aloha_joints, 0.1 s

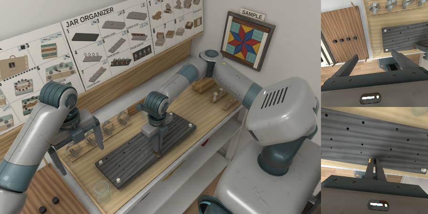R joints 92 20 -90 119 -89 90 -81, 469 -17 65, 0 -1 -100, 0 -100 1, 8. L joints 94 49 -64 114 105 -115 69, 516 276 238, 0 0 -100, 0 -100 0, 128. Torso joints 619. Base. Camera 13 413 887, 52 -51 -68, -70 -71 0
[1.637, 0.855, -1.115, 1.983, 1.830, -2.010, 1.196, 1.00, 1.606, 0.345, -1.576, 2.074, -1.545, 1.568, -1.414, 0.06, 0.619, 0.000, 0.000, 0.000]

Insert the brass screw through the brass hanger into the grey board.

[1.637, 0.855, -1.115, 1.983, 1.830, -2.009, 1.196, 1.00, 1.593, 0.344, -1.585, 2.071, -1.559, 1.563, -1.418, 0.00, 0.619, 0.000, 0.000, 0.000]
